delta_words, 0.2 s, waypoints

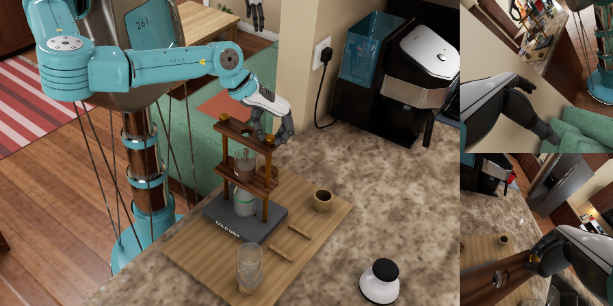R 84 610 749, -1 100 0, 99 1 -12, 16, tips 15 32 124, 21 62 126, 4 64 125. L 81 695 1531, 0 100 0, -26 0 97, 96, tips 15 12 123, 21 -106 124, 4 -106 125. Base. Camera 938, -1 66 75, 100 1 0

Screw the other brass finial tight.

R right 1 cw 25 close 15t501511497i499493498m500495498 L right 0 B500500500
